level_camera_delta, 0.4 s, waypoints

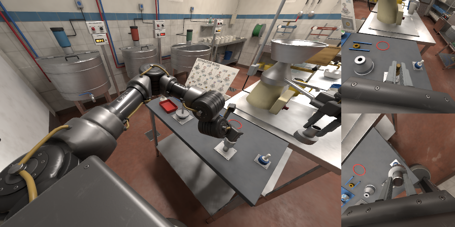R 502 299 266, 0 100 0, 18 0 -98, 28. L 296 398 353, 74 54 40, 48 -1 -88, 11. Base. Camera 569, 0 65 76, 100 0 0

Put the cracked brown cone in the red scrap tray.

R500499500500500500472 L402467619501481500498 B500500500
